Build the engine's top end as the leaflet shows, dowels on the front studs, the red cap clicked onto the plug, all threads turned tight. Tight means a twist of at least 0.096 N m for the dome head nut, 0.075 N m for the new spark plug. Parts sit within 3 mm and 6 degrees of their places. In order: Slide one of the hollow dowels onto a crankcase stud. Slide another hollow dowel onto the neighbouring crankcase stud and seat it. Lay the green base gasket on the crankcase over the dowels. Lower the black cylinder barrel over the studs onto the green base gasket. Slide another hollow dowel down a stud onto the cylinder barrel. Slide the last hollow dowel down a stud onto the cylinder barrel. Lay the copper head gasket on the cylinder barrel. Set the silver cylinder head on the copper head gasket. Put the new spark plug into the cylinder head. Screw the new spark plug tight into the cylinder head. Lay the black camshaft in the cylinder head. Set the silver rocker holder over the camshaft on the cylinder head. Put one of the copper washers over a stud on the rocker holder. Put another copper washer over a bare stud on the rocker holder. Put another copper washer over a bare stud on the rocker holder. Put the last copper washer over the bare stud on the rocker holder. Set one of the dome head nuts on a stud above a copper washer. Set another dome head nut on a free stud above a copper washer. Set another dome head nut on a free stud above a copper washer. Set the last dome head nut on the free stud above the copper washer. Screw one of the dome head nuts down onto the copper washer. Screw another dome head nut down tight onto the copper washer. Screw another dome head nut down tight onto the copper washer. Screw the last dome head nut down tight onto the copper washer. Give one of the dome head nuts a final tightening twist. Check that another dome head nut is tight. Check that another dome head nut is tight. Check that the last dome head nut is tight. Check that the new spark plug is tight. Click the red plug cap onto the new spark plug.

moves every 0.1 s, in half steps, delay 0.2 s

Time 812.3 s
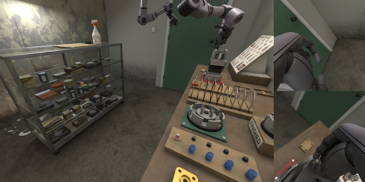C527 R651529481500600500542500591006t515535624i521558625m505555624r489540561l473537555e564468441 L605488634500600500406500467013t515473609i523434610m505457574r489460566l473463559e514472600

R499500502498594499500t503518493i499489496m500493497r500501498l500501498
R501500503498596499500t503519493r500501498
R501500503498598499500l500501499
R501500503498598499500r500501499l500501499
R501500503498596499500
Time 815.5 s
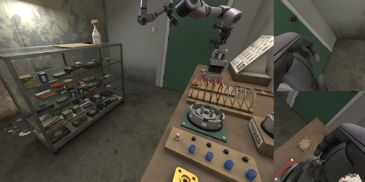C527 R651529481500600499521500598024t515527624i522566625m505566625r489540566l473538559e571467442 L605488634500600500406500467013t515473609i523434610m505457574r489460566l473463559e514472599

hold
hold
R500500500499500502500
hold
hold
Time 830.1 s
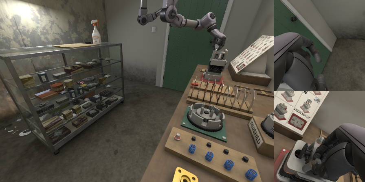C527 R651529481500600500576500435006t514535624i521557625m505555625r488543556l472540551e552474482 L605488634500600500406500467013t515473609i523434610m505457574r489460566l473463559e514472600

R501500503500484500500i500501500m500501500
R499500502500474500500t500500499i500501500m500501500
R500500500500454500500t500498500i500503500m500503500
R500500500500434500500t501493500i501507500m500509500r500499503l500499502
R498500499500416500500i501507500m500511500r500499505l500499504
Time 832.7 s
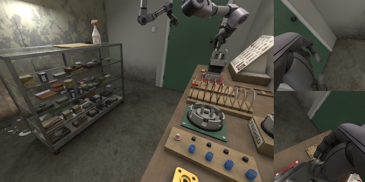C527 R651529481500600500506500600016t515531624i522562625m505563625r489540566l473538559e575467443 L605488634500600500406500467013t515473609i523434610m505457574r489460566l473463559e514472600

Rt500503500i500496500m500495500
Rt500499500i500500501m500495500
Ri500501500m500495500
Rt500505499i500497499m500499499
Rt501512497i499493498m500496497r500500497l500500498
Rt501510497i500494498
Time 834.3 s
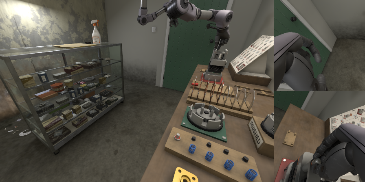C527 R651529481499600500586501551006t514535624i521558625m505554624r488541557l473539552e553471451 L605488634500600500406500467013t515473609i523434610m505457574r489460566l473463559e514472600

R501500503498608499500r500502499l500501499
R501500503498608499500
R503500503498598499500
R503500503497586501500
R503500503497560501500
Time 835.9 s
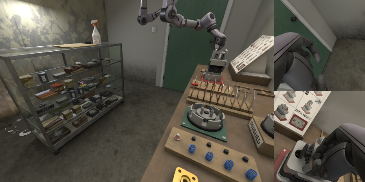C527 R651529482500600500579500439010t513533624i521559626m505556625r488543556l472540551e552474481 L605488634500600500406500467013t515473609i523434610m505457574r489460566l473463559e514472600

R499500502500432500500t501492500i501508500m500511500r500498505l500499504
R500500500500414500500t501494500i501506500m500512500r500499505l501498505
R499500497500404500500t501498500m500506500r500499505l500499506
R499500497502398501500t501501500m500501500r500499505l500499505
R498500499502398501500m500498500r500499505
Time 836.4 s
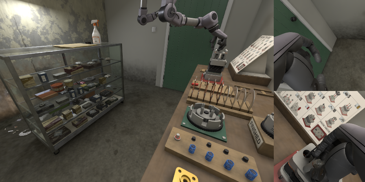C527 R651529482499600499600501501026t515526624i522566626m505568625r488541561l473538556e548474467 L605488634500600500406500467013t515473609i523434610m505457574r489460566l473463559e514472600

R500498500502396501500t500501500
R498498499502396501500
R501498498502396501500
R501500498504400502500
R501498498504408502500
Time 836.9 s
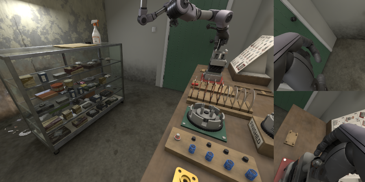C527 R651529481500600498557501582024t515527624i522566626m505566625r489540566l473537559e561469444 L605488634500600500406500467013t515473609i523434610m505457574r489460566l473463559e514472600

R501498498501424503500
R500498500501456503500
R500498500501484503500
hold
hold
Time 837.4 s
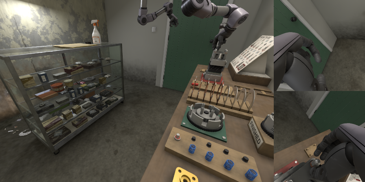C527 R651529481500600500505500600024t515527624i522566626m505566625r489540566l473537559e575467443 L605488634500600500406500467013t515473609i523434610m505457574r489460566l473463559e514472599

Rt500501500i500497499m500499500
Rt500504500i499494499m500496500
Rt500504500
Rt500504500i500496500m500496500
Rt500504500i500497500m500496500
Rt500504500i500497500m500496500
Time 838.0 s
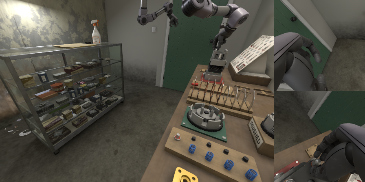C527 R651529481500600500505500600017t515530624i522561625m505563625r489540566l473537559e575467443 L605488634500600500406500467013t515473609i523434610m505457574r489460566l473463559e514472600

Rt500504500i500496500m500496500
Rt500499500i500501500m500496500
Rm500496500
Rm500496501
Rm500495500
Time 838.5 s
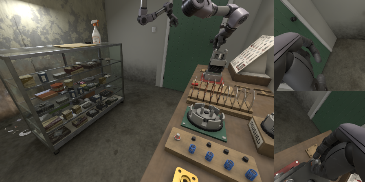C527 R651529481500600500505500600010t515533625i521559626m505557625r489540566l473537559e575467443 L605488634500600500406500467013t515473609i523434610m505457574r489460566l473463559e514472600

Rt500507498i500497499m500498498
Rt501511497i500495499m500497497r500500497l500500498
hold
R498500499500502500500t501510498i500496499m500496498r500500497l500500497
R498502499500510500500t501511497i500494498m500495498r500500497
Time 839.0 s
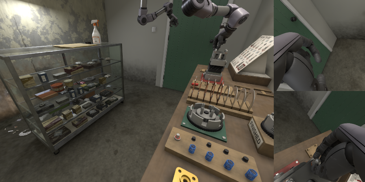C527 R651529481500600500505500600007t515534624i522559625m505555625r489540564l473537558e575467443 L605488634500600500406500467013t515473609i523434610m505457574r489460566l473463559e514472600

R499502502500522500500t502513496i499493498m500494497l500500498
R499502502500544500500r500500497l500500498
R497502501500566500500t503515495i499492497m500494497r500501497l500500498
R497502501498584499500t503517494m500494497l500501498
R498502504498598499500t503519492i499490496m500493496r500501498l500501498
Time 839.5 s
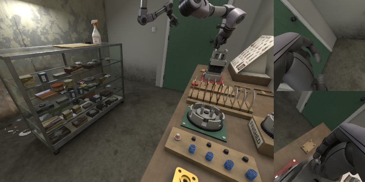C527 R651529481499600500536500593006t515535624i521558625m505554624r488541559l473537554e567468441 L606488634500600500406500467013t515473609i523434610m505457574r489460566l473463559e514472600

R498502504501604498500t503519493r500501498l500501498
R498500504501606498500m500493497l500501498
R500500504498606499500r500501499
R500502504498606499500
R502500505498606499500
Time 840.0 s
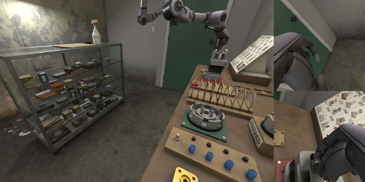C527 R651529481499600500594501533005t514536624i521558625m505554624r488542556l473539552e551472453 L605488634500600500406500467013t515473609i523434610m505457574r489460566l473463559e514472599

R503500503498604499500l500501499
R503500503498592499500
R503500503498576499500
R505500504498544499500
R505500504498516499500
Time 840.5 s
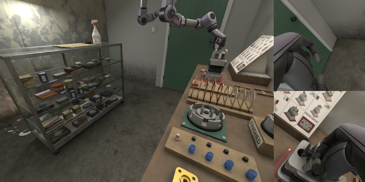C527 R651529481499600500584501445005t514535624i521558625m505554625r488543556l472540550e550475478 L605488634500600500406500467013t515473609i523434610m505457574r489460566l473463559e514472599

hold
hold
Rt503514495i499493497m500495497
R504500502502498501500t501505498i500497499m500498499
R504500502502496501500t500499500i500501500m500501500
R503500503500494500500
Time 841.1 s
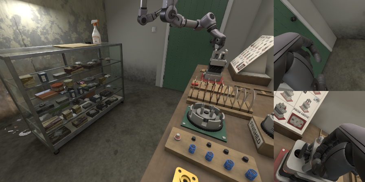C527 R651529481499600500576500435006t514535624i521558625m505554624r488543556l472540550e552474482 L605488634500600500406500467013t515473609i523434610m505457574r489460566l473463559e514472600

R503500503500486500500i500501500m500501500
R501500503500474500500t501500500i500501500m500501500
R501500503501452498500t500498500i500503500m500503500
R501500503500432500500t501493500i501507500m500509500r500499503l500499503
R500500500500416500500m500512500r500498506l500499504
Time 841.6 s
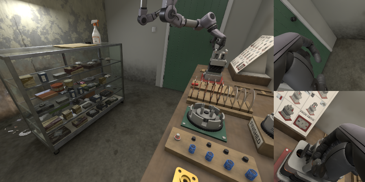C527 R651529482499600500585500447010t514533624i522560625m505557625r488543556l472540550e551475480 L605488634500600500406500467013t515473609i523434610m505457574r489460566l473463559e514472600

R500500500502404501500t501496500r500498507l500499505
R497500497502400501500m500503500r500499505l500499505
R499498497502398501500t500501500m500499500r500499504l500499504
R498498499502396501500l500499503
R500500500502398501500r500500502l500499502
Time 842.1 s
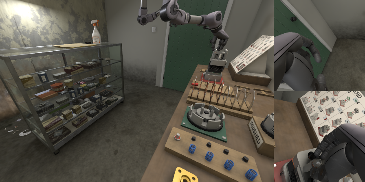C527 R651529482500600499596501528026t515527624i522567625m505568625r489540564l473538557e549474462 L605488634500600500406500467013t515473609i523434610m505457574r489460566l473463559e514472600

R501500498502396501500
R501498498502400501500
R501498498504410502500
R499498497503424503500
R499498497501456503500
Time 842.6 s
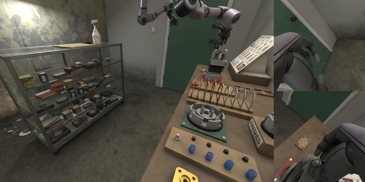C527 R651529482501600500526500597024t515527624i522567625m505567625r489540566l473537559e570468442 L605488634500600500406500467013t515473609i523434610m505457574r489460566l473463559e514472599

hold
hold
R500502500499500502500
hold
R500500500t500501500m500499500
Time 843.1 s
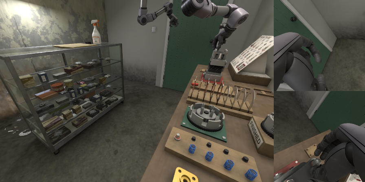C527 R651529481500600500506500600024t515527624i522567625m505567625r489540566l473537559e575467443 L605488634500600500406500467013t515473609i523434610m505457574r489460566l473463559e514472599

Rt500504500i500497500m500496500
Rm500496500
Rt500504500m500496500
Rt500503500i500497500m500496500
Rt500503500m500496500
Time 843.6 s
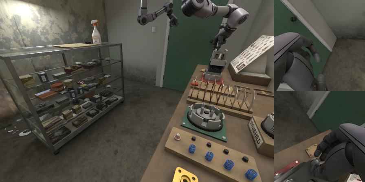C527 R651529481500600500506500600017t515531624i522564625m505563625r489540566l473537559e575467443 L605488634500600500406500467013t515473609i523434610m505457574r489460566l473463559e514472600

Rt500503500i500497500m500495500
Rt500499500i500497500m500495500
Ri500497500m500495500
Ri500497500m500495500
Ri500496500m500501500
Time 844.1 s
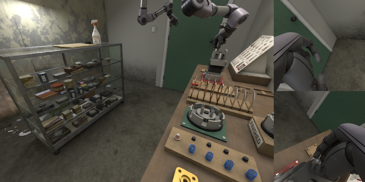C527 R651529481500600500506500600011t515532624i522560625m505556625r489540566l473537559e575467443 L605488634500600500406500467013t515473609i523434610m505457574r489460566l473463559e514472600

hold
Rt501504499i500499500m500497499
Rt501509498i500497499m500493498r500500498l500501498
Rt501510497i500497498r500500497l500500497
R498502499500510500500t501511497i500495498m500494497
R498502499500522500500t501512496i500494498m500494497r500500497l500500498
R498500499500544500500t501513496m500493497r500500497l500500498
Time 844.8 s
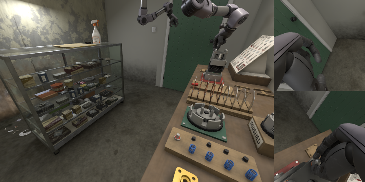C527 R651529481500600500506500600007t515534624i521558625m505554625r489540564l473538558e575467443 L605488634500600500406500467013t515473609i523434610m505457574r489460566l473463559e514472600

R499500502500566500500t502515495i499492497m500492496l500500498
R499502502498586499500t502516494i499491496r500500497l500500498
R499502502498600499500t502518493i499490496m500491495l500501498
R499500502501606498500r500501497l500501498
R498500504501606498500l500501498
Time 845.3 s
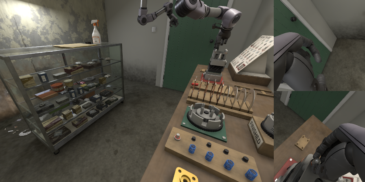C527 R651529481499600499552501586006t515535624i521558625m505553625r489540560l473537554e563469443 L605488634500600500406500467013t515473609i523434610m505457574r489460566l473463559e514472600

R500500504498604499500r500501498
R500500504498606499500
R500500504498606499500t503518494r500501499l500501499
R503500503498604499500
R503500503498592499500
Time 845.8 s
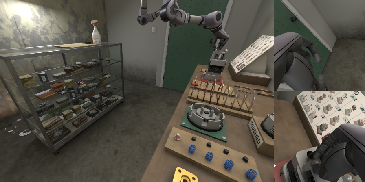C527 R651529481499600500600501504005t514535623i521558625m505553625r488541557l473539552e548474465 L605488634500600500406500467013t515473609i523434610m505457574r489460566l473463559e514472599

R502498505498576499500
R503498503498546499500
hold
hold
hold
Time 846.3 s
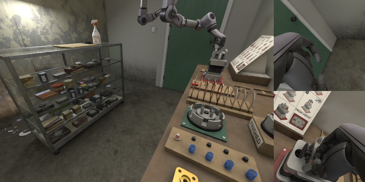C527 R651529481500600500576500435006t514535624i521557625m505553625r488542556l472540551e552474482 L605488634500600500406500467013t515473609i523434610m505457574r489460566l473463559e514472599

R503500503t502511496i500495498m500494497
R503500503500498500500t500502500i500499500m500499500
R503500503500496500500t500499500i500501500m500501500
R503500503500494500500
R503500503503486499500t500500499i500501500m500501500
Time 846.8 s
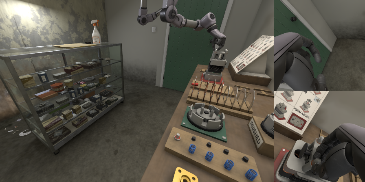C527 R651529481500600499576500435007t514534624i521558625m505553625r488542556l472540551e553474482 L605488634500600500406500467013t515473609i523434610m505457574r489460566l473463559e514472600

R501500503503474499500t501500500i500501500m500501500
R501500503500454500500t501497500i500504500m500504499
R501500503500434500500t501493500i501507500m500511499r500499504l500499503
R500500500500412500500t500494500m500513499r500499505l500499504
R498500499500400500500t500497500m500509500r500499505l500499505
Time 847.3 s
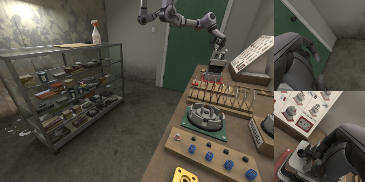C527 R652529482500600500588500452012t514532624i522560625m505557625r488542556l472540551e550475478 L605488634500600500406500467013t515473609i523434610m505457574r489460566l473463559e514472600

R499498497502394501500t500500501m500502501r500499505l500499505
R498498499502394501500r500499505l500499504
R500498500502392501500t500501500
R500500500502394501500m500499500
R501498498502394501500l500500501
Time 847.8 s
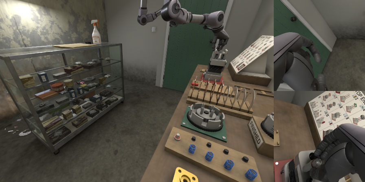C527 R651529482500600499587501550025t515527625i522566625m505567625r489540565l473538558e554471450 L605488634500600500406500467013t515473609i523434610m505457574r489460566l473463559e514472600

R499498497503394503500
R499498497503406503500
R501498498502426501500
R500500500502454501500
R501498498501484503500
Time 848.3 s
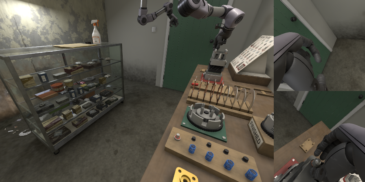C527 R651529481501600500513500599024t515527624i522566625m505567625r489540566l473538560e574467443 L605488634500600500406500467013t515473609i523434610m505457574r489460566l473463559e514472599

R498500499
hold
hold
hold
Rt500503500i500498500m500496500
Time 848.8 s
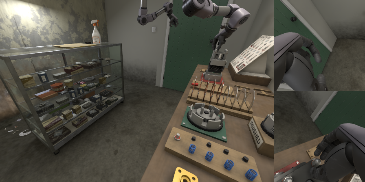C527 R651529481500600500499500600024t515527624i522566625m505567625r489540566l473538560e577467444 L605488634500600500406500467013t515473609i523434610m505457574r489460566l473463559e514472600

Rt500504500i500497500m500495500
Rt500504500m500495500
Rt500504501i500497501m500495500
Rt500503500i500497500m500495500
Rt500504500i500496500m500495500
Rt500501500i499495500m500495500
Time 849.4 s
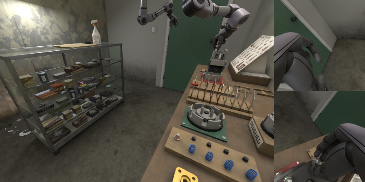C527 R651529481500600500499500600016t515532624i522563625m505561625r489540566l473538560e577467444 L605488634500600500406500467013t515473609i523434610m505457574r489460566l473463559e514472600

Rm500495500
R500500500i500495500m500494500
Rt501507498i500498499m500498499
Rt502516495i500495498m500496497r500500498l500500498
Rt502523491i499491496m500492494r500500497
R500500500500504500500t502522492i499490496l500500497
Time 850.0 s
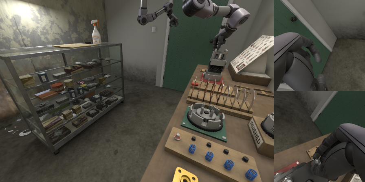C527 R651529482500600500499500600008t515532625i521558626m505554626r489540566l473538560e577467444 L605488634500600500406500467013t515473609i523434610m505457574r489460566l473463559e514472600

R499500502500514500500i499488495m500490495r500500497
R499500502500534500500t503521492r500500497l500500498
R499500502500556500500i499489496m500491496l500500498
R497500501498578499500t504522492r500500497l500500498
R499500502498596499500
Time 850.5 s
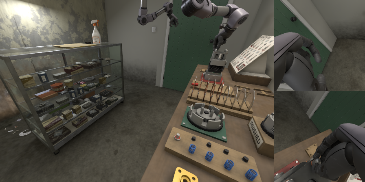C527 R651529481500600500512500599005t514535624i521558625m505553625r489540561l473538556e574467443 L606488634500600500406500467013t515473609i523434610m505457574r489460566l473463559e514472600

R499500502501604498500r500501497l500501498
R498500504501610498500
R500500504498612499500
R500500504498610499500t504521492r500501499l500501498
R500500504499612497500
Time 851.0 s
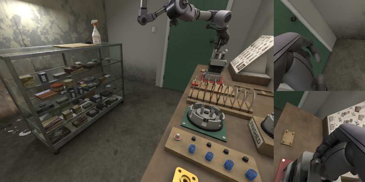C527 R651529481499600500589501546005t514536624i521558625m505553625r488541557l473539553e551473455 L605488634500600500406500467013t515473609i523434610m505457574r489460566l473463559e514472599

R503500503499612497500
R503500503498604499500r500501499l500501499
R503500503498588499500
R505498504498564499500
R505498504498530499500
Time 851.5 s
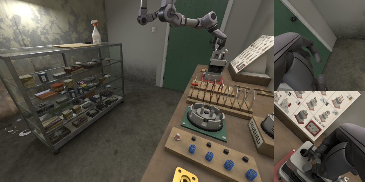C527 R651529481499600501587501451005t514535624i521558625m505553625r488542556l472540551e551475479 L605488634500600500406500467013t515473609i523434610m505457574r489460566l473463559e514472599

hold
hold
Rt504517494i499491497m500493496
R503500503500498500500t501507498i500497499m500497499
R503500503500496500500t500499500i500501500m500501500
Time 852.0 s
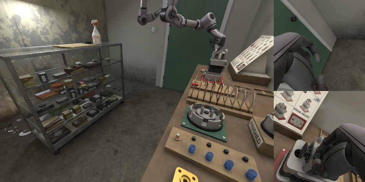C527 R651529481500600500576500435005t514535624i521558625m505553625r488543556l472540551e552474482 L605488634500600500406500467013t515473609i523434610m505457574r489460566l473463559e514472600

R503500503500494500500
R503500503500486500500i500501500m500501500
R503500503500474500500t500500499i500501500m500501500
R501500503502452501500t500498500i500503500m500502500
R501500503502434501500t501494500i501506500m500508499r500499502l500499502
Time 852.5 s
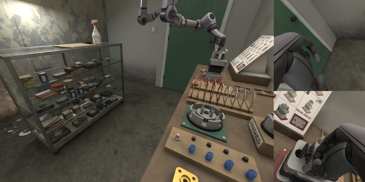C527 R651529481500600499581500441010t514533624i522560625m505556626r488543556l472540551e551474480 L605488634500600500406500467013t515473609i523434610m505457574r489460566l473463559e514472600

R500500500501418498500t501492500i501507500m500512499r500498506l501498505
R500500500501406498500t501495500i500504500m500512499r500498508l501498506
R499500497500398500500t500499500m500505500r500498506l500499505
R499498497502396501500t500501500m500499500r500499504l500500504
R498498499502400501500r500500503
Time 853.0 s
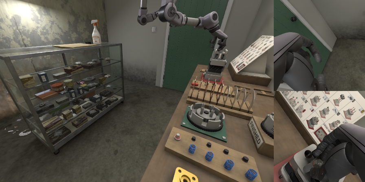C527 R651530482500600499600500510027t515526624i522566625m505569625r489540562l473538556e549474462 L605488634500600500406500467013t515473609i523434610m505457574r489460566l473463559e514472600

R499498497502398501500l500500502
R501500498501396503500
R501498498501398503500
R500498500504408502500
R499500497504424502500
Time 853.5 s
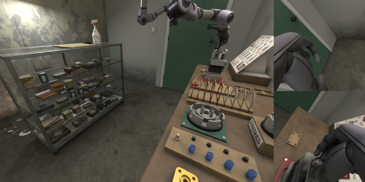C527 R651529481500600499550501587024t515527624i522566625m505566625r489540566l473538560e565468442 L605488634500600500406500467013t515473609i523434610m505457574r489460566l473463559e514472600

R499500497501454503500
hold
R498500499499498502500
hold
R500500500500496500500
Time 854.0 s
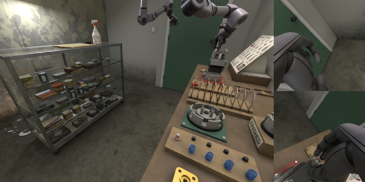C527 R651529481500600500507500600024t515527624i522566625m505566625r489540566l473538560e575467443 L605488634500600500406500467013t515473609i523434610m505457574r489460566l473463559e514472599

R501502498500476500500
R501500498499458502500
R502498501499468502500
hold
R498502499500498500500
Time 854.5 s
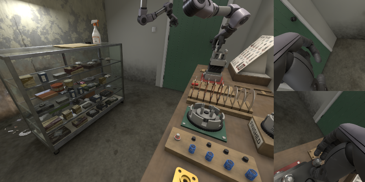C527 R651529481500600500487500599024t515527624i522566625m505566625r489540566l473538560e580467446 L606488634500600500406500467013t515473609i523434610m505457574r489460566l473463559e514472599

hold
hold
Rt500501500i500498500
Rt500504500i500495500m500496500
hold
Rt500504500i499495500m500496500
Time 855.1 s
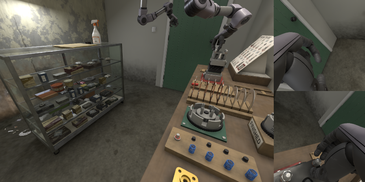C527 R651529481500600500485500599022t515528624i522564625m505566625r489540566l473538560e580467446 L605488634500600500406500467013t515473609i523434610m505457574r489460566l473463559e514472600

Rt500504500i499495500m500496500
Rt500504500i499495500m500496500
Rt500504500i500498499m500496500
Rt500499500i500500499m500496500
Rm500496501
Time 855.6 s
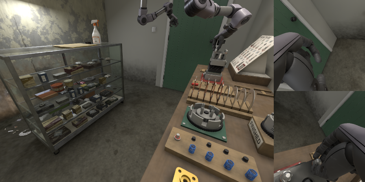C527 R651529481500600500485500599011t515533624i521559626m505559625r489540566l473538560e580467446 L605488634500600500406500467013t515473609i523434610m505457574r489460566l473463559e514472600

Rm500498500
Rt502515496i499493498m500495497r500500499l500500499
Rt503525491i499488496m500491494r500500497l500500497
Rt502521493i499490497m500492496
Rt503522491i499488496m500491496r500500497
Rt503526488i499486494m500490494r500500497l500500498
Rl500500498
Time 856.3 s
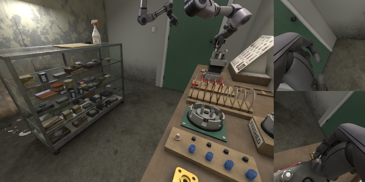C527 R651529481500600500485500599006t515536624i521559625m505555624r489540564l473538557e580467446 L605488634500600500406500467013t515473609i523434610m505457574r489460566l473463559e514472600

Rt503526489i499485494m500489494r500500497l500500498
R499498502t504528488i499484494m500488494l500500498
R499498502500508500500t504528487r500501497l500501498
R499500502500516500500t504530486i499483493m500487493r500501497l500501498
R499500502500520500500t505534483i498481492m500485492l500501498
